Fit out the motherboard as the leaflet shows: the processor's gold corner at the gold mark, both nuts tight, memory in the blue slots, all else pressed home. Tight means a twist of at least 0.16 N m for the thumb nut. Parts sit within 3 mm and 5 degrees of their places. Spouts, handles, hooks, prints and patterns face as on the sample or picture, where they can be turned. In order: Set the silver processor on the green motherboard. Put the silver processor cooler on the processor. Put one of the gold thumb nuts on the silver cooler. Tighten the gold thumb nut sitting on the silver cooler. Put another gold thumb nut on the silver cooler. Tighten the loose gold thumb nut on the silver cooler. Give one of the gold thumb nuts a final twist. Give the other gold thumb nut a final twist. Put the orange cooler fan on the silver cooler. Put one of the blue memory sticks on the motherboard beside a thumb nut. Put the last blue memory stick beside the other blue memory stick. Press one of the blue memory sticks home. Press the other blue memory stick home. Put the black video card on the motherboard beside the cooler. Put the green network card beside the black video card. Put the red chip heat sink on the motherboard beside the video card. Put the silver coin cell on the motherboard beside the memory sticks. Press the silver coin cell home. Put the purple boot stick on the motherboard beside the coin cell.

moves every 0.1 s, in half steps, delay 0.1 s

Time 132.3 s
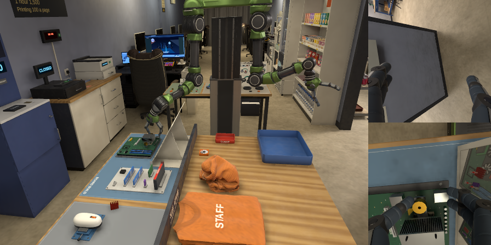C523 R437684643501600500599499484057t500464645i512537646m488538647e511604700 L717622621565562456448578534126t500575645i512426647m488426647e622604684

R527498472
R526498503
R512498525
R505498537
R507500545t500501500
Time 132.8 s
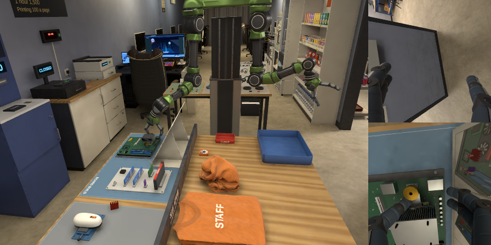C523 R439684637500600500599500484061t500460645i512537646m488538647e510604698 L717622621565562456448578534126t500575645i512426647m488426647e622604684

R519502545t500504500
R526502540
R521500532t500508500
R506500522t500509500
R477498504t500509500
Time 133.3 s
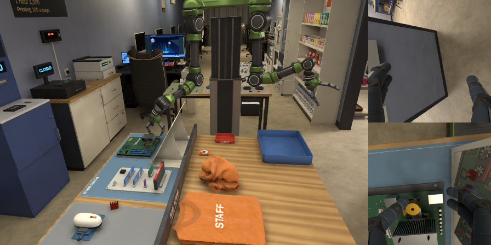C523 R441684644501600500599499484064t500457645i512537646m488538647e514604703 L717622621565562456449579534126t500575645i512426647m488426647e622604684

R454500484t500503500
R458500456t500498500
R476500439
R496500450t500497500
R502498471
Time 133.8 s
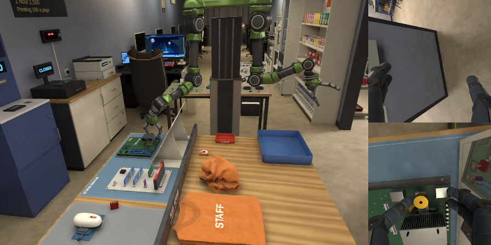C523 R436684640501600500599499484058t500462645i512537646m488538647e509604698 L717622621565562456448578534126t500575645i512426647m488426647e622604684

hold
hold
hold
hold
R513500501
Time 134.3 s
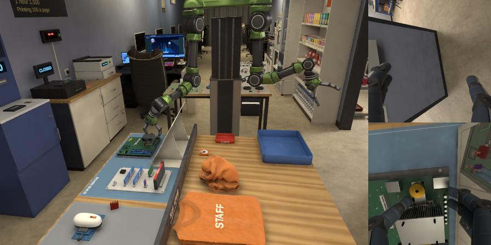C523 R436684636501600500599499484060t500461645i512537646m488538647e508604696 L717622621565562456448578534126t500575645i512426647m488426647e622604684

R524500502
R522500514
R511498526
R505498537
R507500545
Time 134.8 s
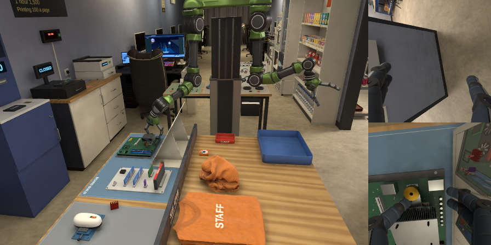C523 R439684637500600500599500484061t500460645i512537646m488538647e510604698 L717622621565562456448578535126t500575645i512426647m488426647e622604684

R517502544t500504500
R524502539t500506500
R520500529t500508500
R506500522t500509500
R476498503
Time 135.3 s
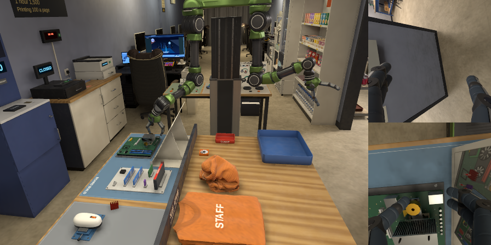C523 R441684645501600500599499484063t500458646i512537646m488538647e514604703 L717622621565562456449579534126t500575645i512426647m488426647e622604684

R452500483t500502500
R458500456t500498500
R480500441t500497500
R512500449
R529498473
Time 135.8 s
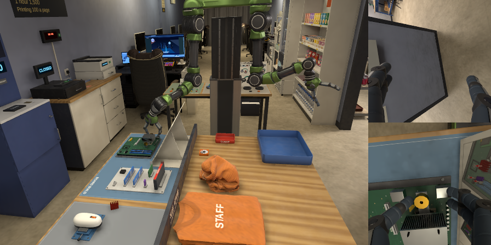C523 R436684640501600500599499484059t500462646i512537646m488538647e509604698 L717622621565562456448578535126t500575645i512426647m488426647e622604684

R526498503
R513498523
R505500537
R507500545
R517500544t500504500
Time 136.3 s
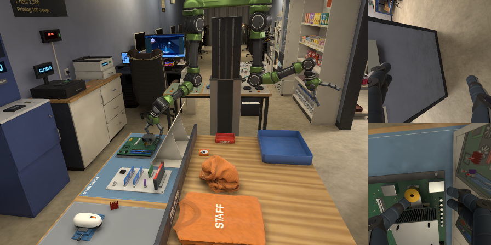C523 R439684638500600500599500484063t500457646i512537646m488538647e510604698 L717622621565562456448578534126t500575645i512426647m488426647e622604684

R524500539t500506499
R520500529t500508499
R506500522t500509499
R477500504t500508500
R454500484t500503500
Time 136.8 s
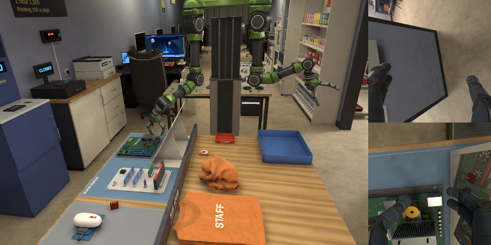C523 R441684645501600500599499484059t500461645i512537646m488538647e515604703 L717622622565562456448578534126t500575645i512426647m488426647e622604684

R458500456t500498500
R480500441t500496500
R510500448
R527498472
R524498502
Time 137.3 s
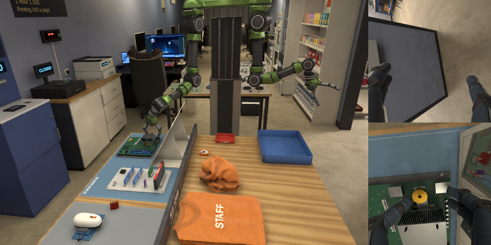C523 R436684637501600500599499484059t500461645i512537646m488538647e509604696 L717622621565562456449578535126t500575645i512426647m488426647e622604684

R512498525
R505498537
R508502543
R517502544t500504500
R526502540t500506500
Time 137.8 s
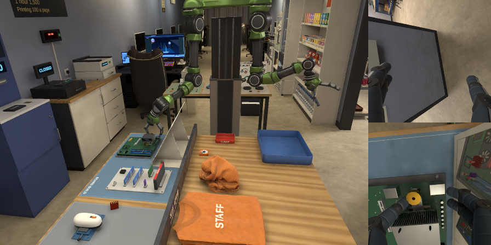C523 R439684640500600500599500484065t500456645i512537646m488538647e511604699 L717622621565562456448578534126t500575645i512426647m488426647e622604684

R521500532t500508500
R506500522t500509500
R476498503t500508500
R452500483t500501500
R458500456t500498500
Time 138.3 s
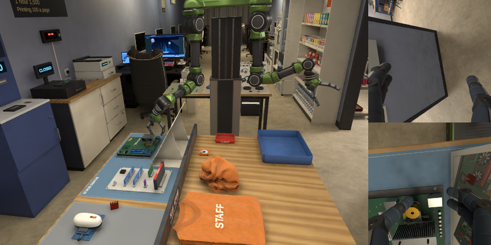C523 R441684645501600500599499484058t500463645i512537646m488538647e514604703 L717622621565562456448578534126t500575645i512426647m488426647e622604684

R480500441t500496500
R512500449
R529498473t500499500
R526498503
R513498523
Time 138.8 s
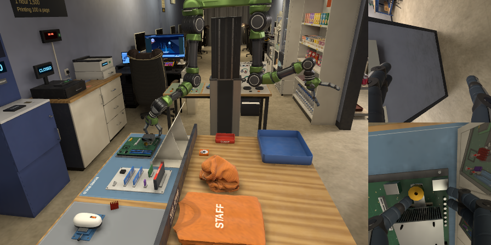C523 R437684636501600500599499484060t500461645i512537646m488538647e509604696 L717622621565562456449578535126t500575645i512426647m488426647e622604684

R505498537
R507500545
R517500544t500504500
R526502540t500507500
R522500530t500508500
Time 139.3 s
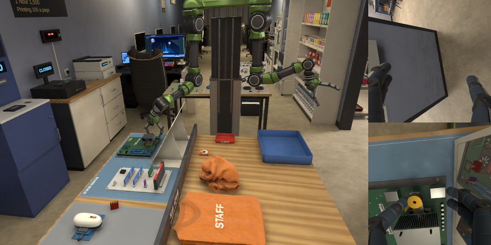C523 R439684642500600500599500484065t500456646i512537646m488538647e512604701 L716622621565562456449579535126t500575645i512426647m488426647e622604684

R506500522t500509500
R476498503t500508499
R452500483t500502500
R458500456t500498500
R480500441t500496500
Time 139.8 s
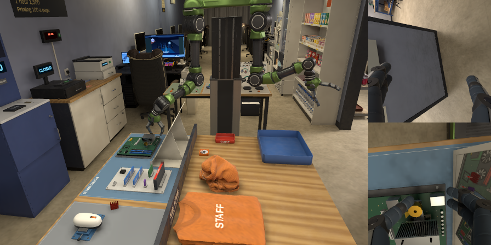C523 R439684645501600500599499484056t500464645i512537646m488538647e513604701 L717622621565562456448578534126t500575645i512426647m488426647e622604684

R510500448t500497500
R529498473
R526498503
R512498525
R505500537
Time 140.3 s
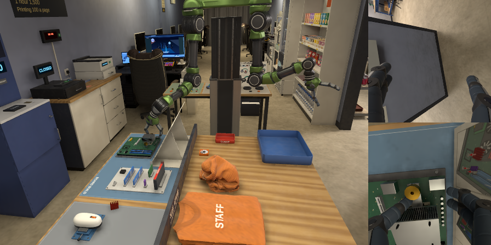C523 R439684636501600500599500484060t500461645i512537646m488538647e509604697 L717622621565562456449578535126t500575645i512426647m488426647e622604684

R507502545t500502500
R517502544
R526502540t500507500
R522500530t500508500
R506500522t500509499
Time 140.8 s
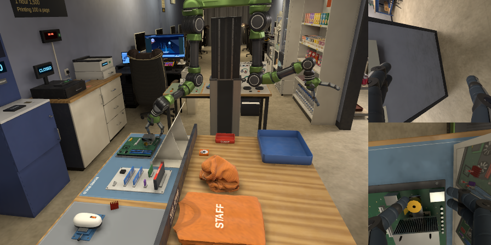C523 R440684643500600500599500484065t500456646i512537646m488538647e513604702 L716622621565562456449579534126t500575645i512426647m488426647e622604684

R476498503t500507499
R452500483t500501500
R458500456t500498500
R478500440t500497500
R496498450t500498500
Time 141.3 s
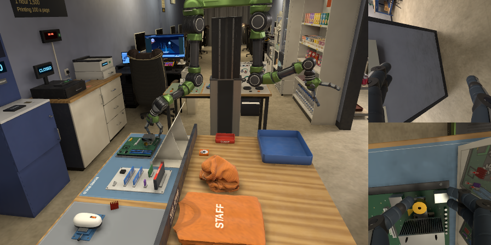C523 R437684644501600500599499484057t500464645i512537646m488538647e511604699 L717622621565562456448578534126t500575645i512426647m488426647e622604684

R502498471
hold
hold
hold
hold
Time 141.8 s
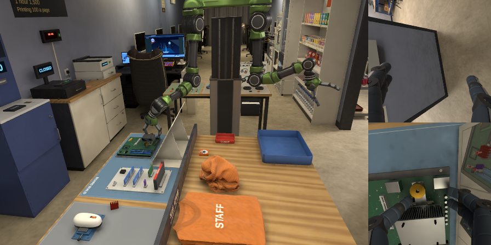C523 R436684636501600500599499484059t500461645i512537646m488538647e508604695 L717622621565562456448578534126t500575645i512426647m488426647e622604684

R513500501
R526498503
R525498514
R511498526
R505498537
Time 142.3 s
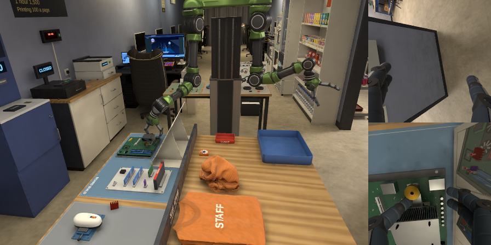C523 R439684636501600500599499484060t500461645i512537646m488538647e509604697 L717622621565562456449578535126t500575645i512426647m488426647e622604684

R507500545500502500500
R517500544500502500500
R524502539t500506500
R520500529t500508500
R506500522t500509500
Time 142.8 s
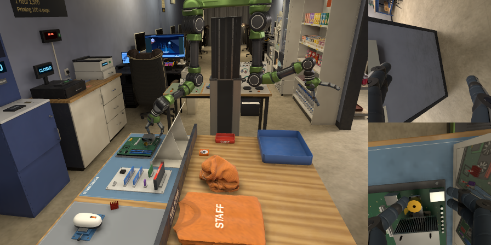C523 R439684642500600500599500483065t500456645i512537646m488538647e513604702 L716622621565562456449579534126t500575645i512426647m488426647e622604684

R476498503t500507500
R452500483t500502500
R458500456t500498500
R480500441t500497500
R510500448t500497500
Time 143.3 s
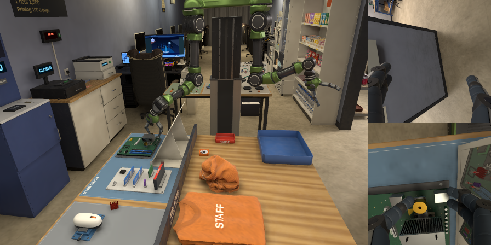C523 R436684643500600499599500483057t500464645i512537646m488538647e511604700 L717622621565562456448578534126t500575645i512426647m488426647e622604684

R527498472
R526498503
R513498523
R505498537
R507500545
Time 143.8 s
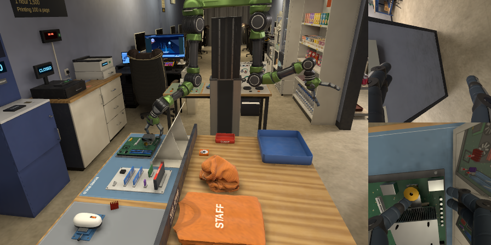C523 R439684637500600499599500483061t500459646i512537646m488538647e510604698 L717622621565562456448578534126t500575645i512426647m488426647e622604684

R517500544t500504500
R526502540t500506500
R520500529t500508500
R506500522t500509499
R476498503t500507499
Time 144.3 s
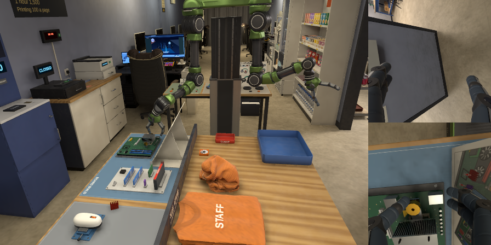C523 R441684645500600500599500483063t500458646i512537646m488538647e514604703 L717622621565562456449579534126t500575645i512426647m488426647e622604684

R454500484t500503500
R458500456t500498500
R480500441
R510500448t500497500
R529498473
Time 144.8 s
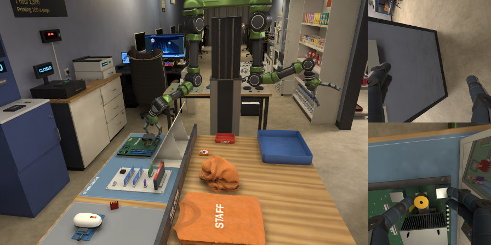C523 R436684640500600500599500483058t500463645i512537646m488538647e510604698 L717622621565562456448578535126t500575645i512426647m488426647e622604684

R526498503
R512498525
R505500537
R507502545
R517500544t500504500
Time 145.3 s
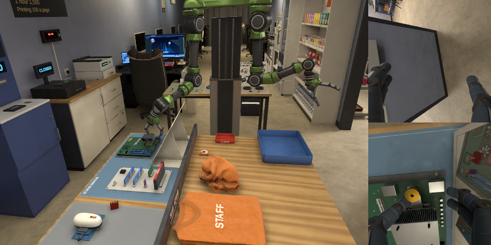C523 R439684638500600499599500484063t500457645i512537646m488538647e510604699 L717622621565562456448578534126t500575645i512426647m488426647e622604684

R526500540t500507500
R520500529t500508500
R506500522t500509500
R476498503t500507500
R454500484t500501500
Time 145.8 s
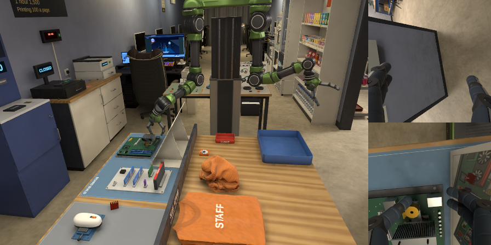C523 R441684645500600500599500483059t500462645i512537646m488538647e515604703 L717622622565562456448578534126t500575645i512426647m488426647e622604684

R458500456t500498500
R480500441t500497500
R510500448
R527498472
R526498503t500499500
